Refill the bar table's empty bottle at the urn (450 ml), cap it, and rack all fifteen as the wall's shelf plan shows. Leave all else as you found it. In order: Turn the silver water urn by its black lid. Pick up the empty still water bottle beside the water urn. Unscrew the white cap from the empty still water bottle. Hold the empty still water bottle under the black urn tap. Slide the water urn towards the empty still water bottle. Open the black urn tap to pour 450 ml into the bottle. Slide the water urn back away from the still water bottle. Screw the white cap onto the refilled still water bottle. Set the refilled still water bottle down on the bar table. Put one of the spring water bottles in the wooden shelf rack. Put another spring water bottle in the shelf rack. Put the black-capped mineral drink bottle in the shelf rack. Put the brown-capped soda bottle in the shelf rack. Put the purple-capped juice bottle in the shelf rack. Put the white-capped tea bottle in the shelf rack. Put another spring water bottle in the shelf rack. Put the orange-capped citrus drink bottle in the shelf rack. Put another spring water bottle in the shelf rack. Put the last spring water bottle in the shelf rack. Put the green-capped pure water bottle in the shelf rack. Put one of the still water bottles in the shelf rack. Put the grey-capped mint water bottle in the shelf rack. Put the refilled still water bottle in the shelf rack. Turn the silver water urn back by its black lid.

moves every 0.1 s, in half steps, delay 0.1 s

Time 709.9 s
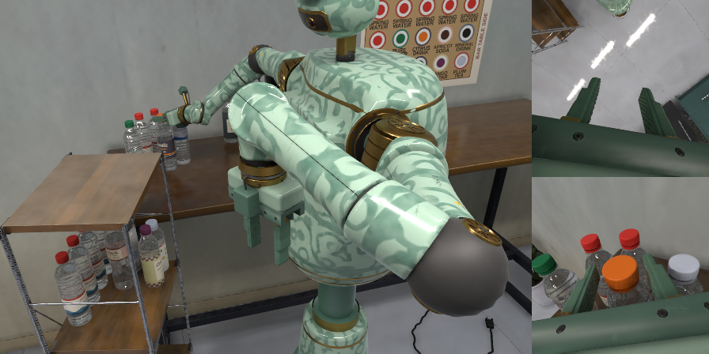C528 R396642642421524557559500581056e496584601 L496605384500600500567500426050e542570332

R500498500
R500498500500500500475
hold
hold
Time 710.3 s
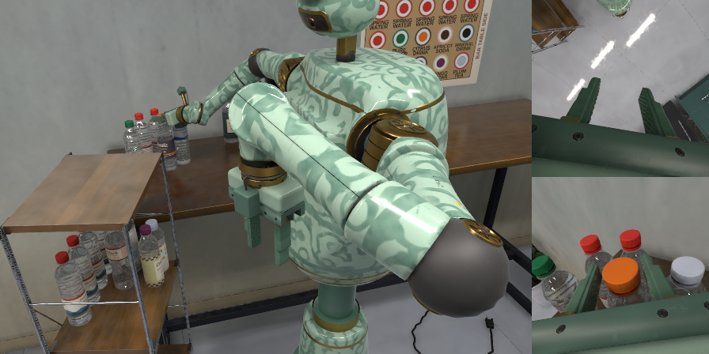C528 R395642642421524557559500581041e495586601 L496605384500600500567500426050e542570332

hold
hold
hold
R503486483500496500500
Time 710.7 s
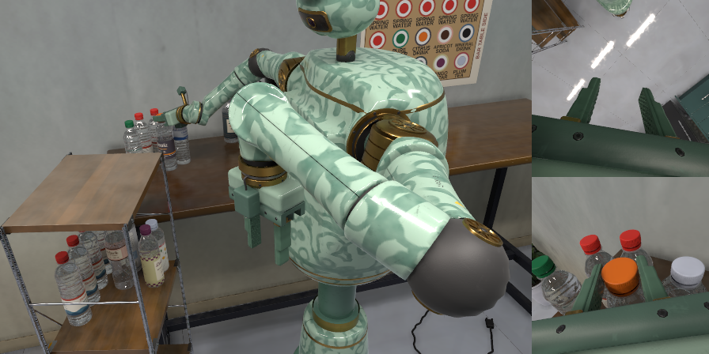C528 R395642642421524557559500581040e495586601 L496605384500600500567500426050e542570332

R508474462500492500500
R516470424502486500500
R522478391502480502500
R527484372500474502500
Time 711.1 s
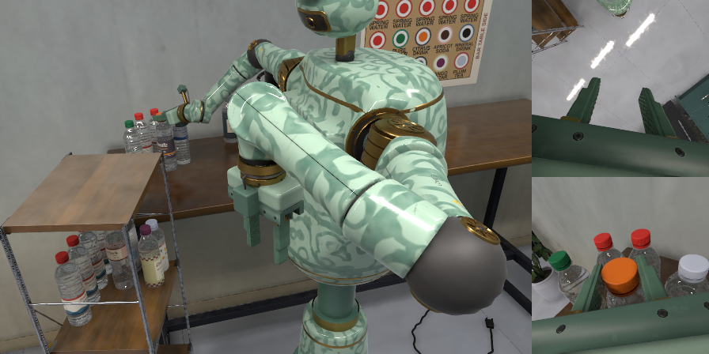C528 R398639631417525551552500585040e495573601 L496605384500600499567499426050e542570332

R529486369500472500500
R531488371500472500500
R536490372500472502500
R542490371500472502500
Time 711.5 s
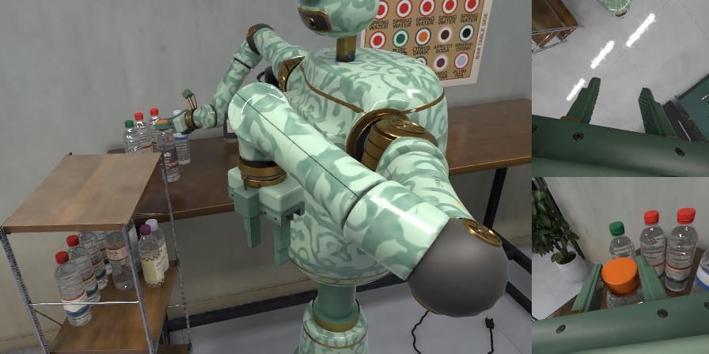C528 R405637604409525534535500594040e495565600 L496605384500600499567499426050e542570332

R548490372500472500500
R552492374500472500500
R557496377500474502500
R556506383500476502500
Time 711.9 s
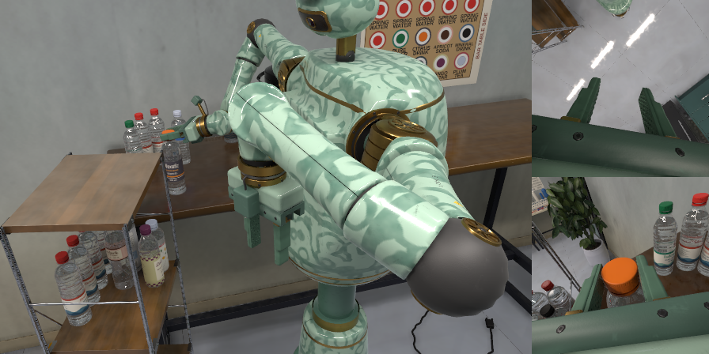C528 R416637578405525516516500599040e496564600 L496605384500600500567499426050e542570332

R554518386498480502500
R551532392498488502500
R547546395500494500500
R544560399500498500500
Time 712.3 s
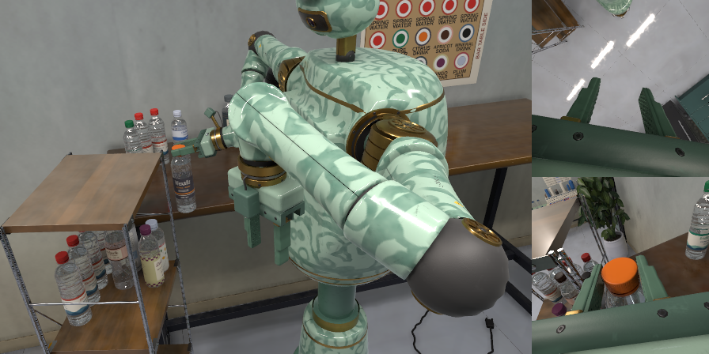C528 R426641558403524506506500600040e496576602 L496605384500600500567499426050e542570332

R541570404500504500500
R537574407500506500500
R529572406498504500500
R516564400498502500500
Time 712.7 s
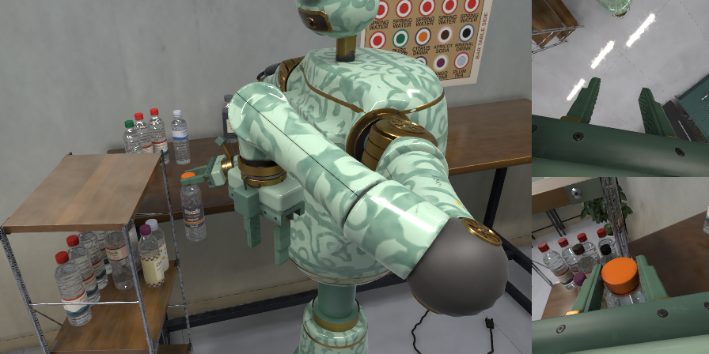C528 R435658535403524509509499600040e504618592 L496605384500600500567499426050e542570332

R501554394
R484542389500494500500
R472534383500490500500
R460526383498488500500e459556413
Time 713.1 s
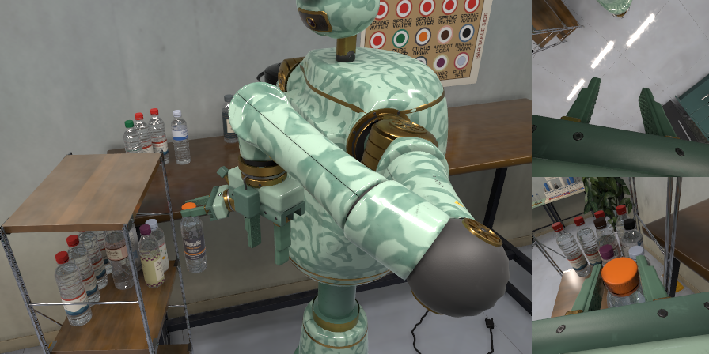C528 R434669513403524508508499600040e503639573 L496605384500600500567499426050e542570332

R452522392498488500500e450540419
R435514424e447518440
R422506460500494500500
R425500488
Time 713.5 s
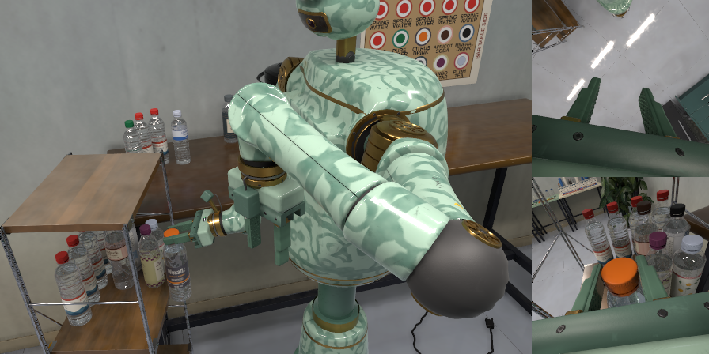C528 R424674494403524503503500600040e495645561 L496605384500600500567500426050e542570332

R439498502
R466496506
hold
R501496504
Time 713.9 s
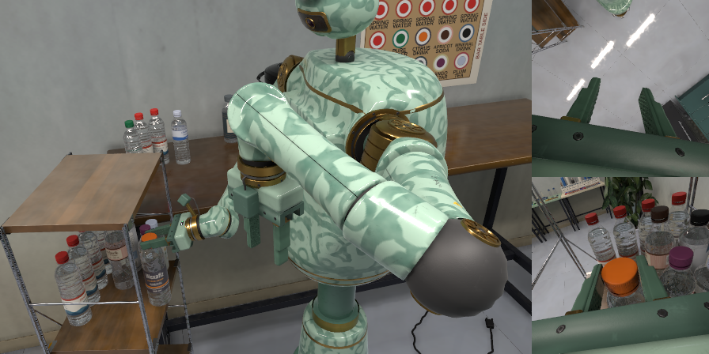C528 R411674492403524501501500600040e488643557 L496605384500600500567499426050e542570332

hold
hold
hold
R470498503
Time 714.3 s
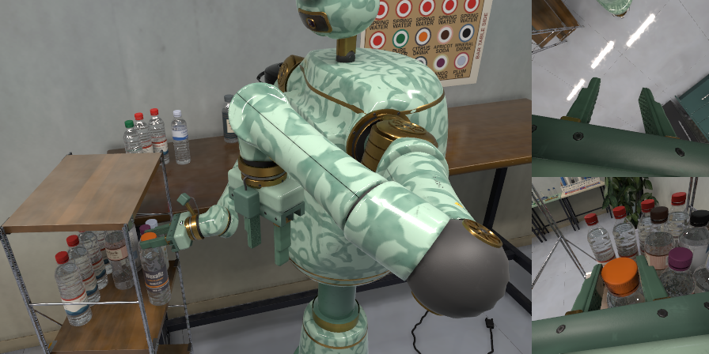C528 R411674492403524501501500600040e488643558 L496605384500600500567499426050e542570332

R438498504
R408496507
R396500509
R396498509
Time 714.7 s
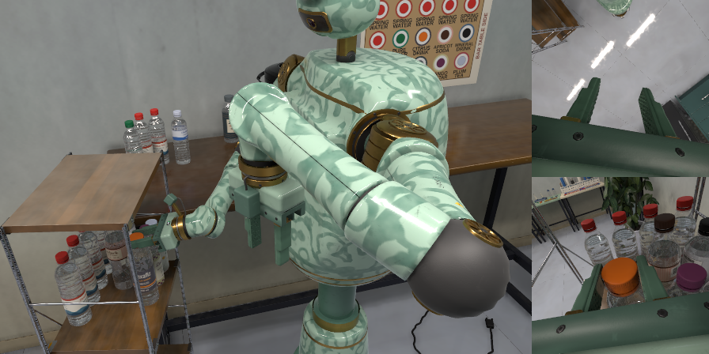C528 R397674493403524502502500600040e479639554 L496605384500600500567500426050e542570332

R414500504
R446506503
R476514502
R494512501
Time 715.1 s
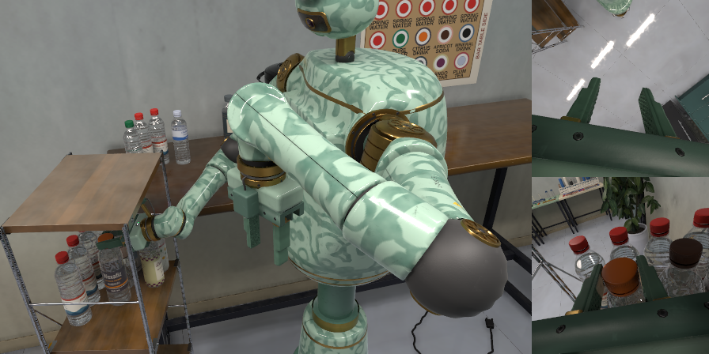C528 R380676494403524501501500600040e473637549 L496605384500600500567499426050e542570332

hold
hold
hold
R500508500500500500515
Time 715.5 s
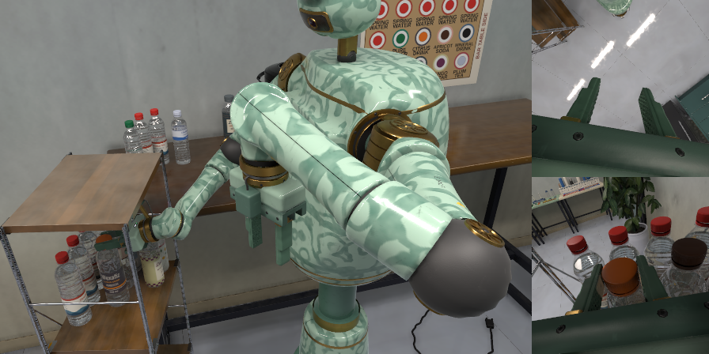C528 R380676494403524501501500600040e473637548 L497605384500600500567500426050e542570332

hold
hold
hold
R506498501
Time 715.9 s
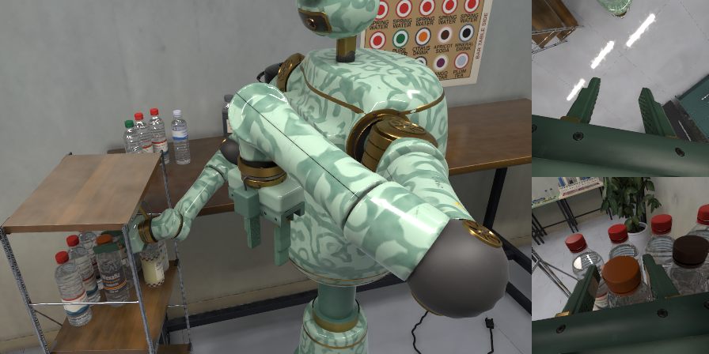C528 R380677494403524501501500600055e473637548 L496605384500600500567500426050e542570332

R529490501
R556482505e522502533
R575476524500502502500e533500555
R587470546501502504500
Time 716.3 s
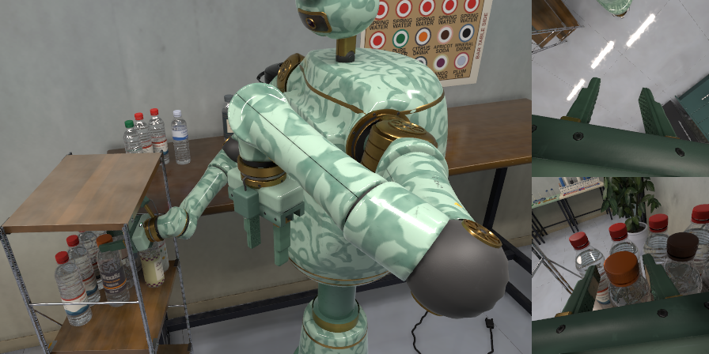C528 R388674495403524501501500600055e477637555 L496605384500600500567500426050e542570332

R592468566501502506500
R594466576499502506500
R594468580499504506500
R595468582501504508500
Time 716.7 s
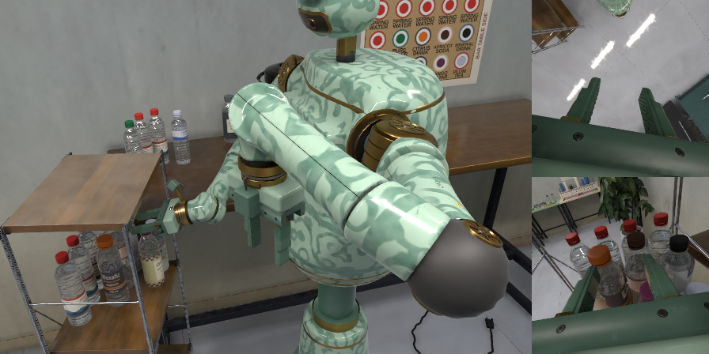C528 R405668507402521502502500600055e486635569 L496605384500600500567500426050e542570332

R589468585
R579470586501502504500
R562474595
R543480602500500498500
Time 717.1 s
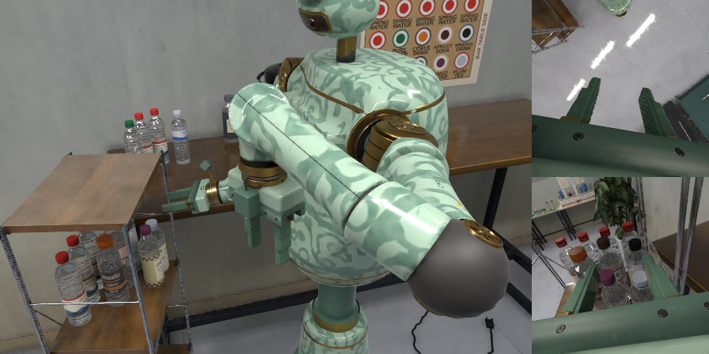C528 R425661527402518503504500600055e500620590 L496605384500600500567500426050e542570332

R519486612501498492500
R500490620500498488500
R482490623500502488500
R470488623500506490500
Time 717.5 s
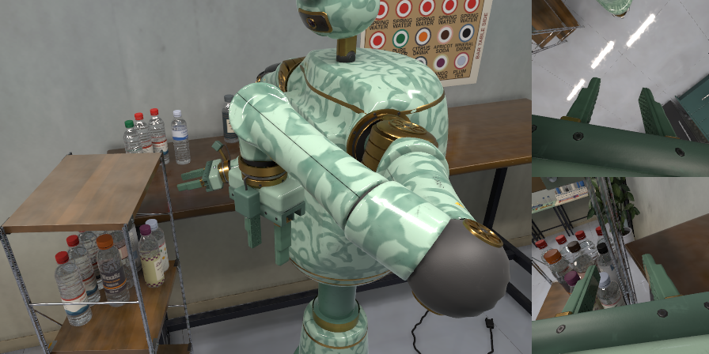C528 R428659550403524501502500600055e499594601 L496605384500600500567500426050e542570332

R457486619501516492500
R448480616502526498497
R438474614502534502500
R432472613503540506500
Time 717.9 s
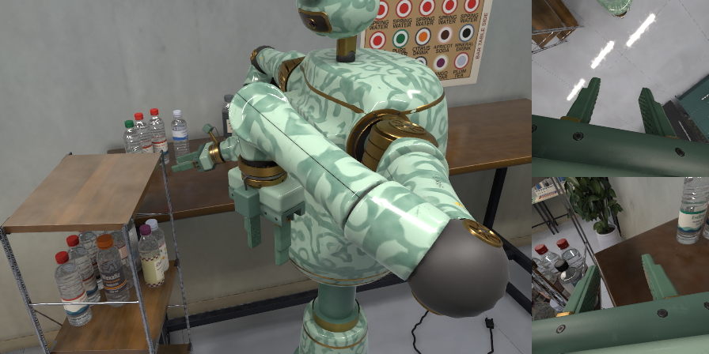C528 R420656572405528511511500599052e497583602 L496605384500600500567500426050e542570332

R429470611503542508500
R431470609503544508500
R431470609503542506500
R435470608503540506500
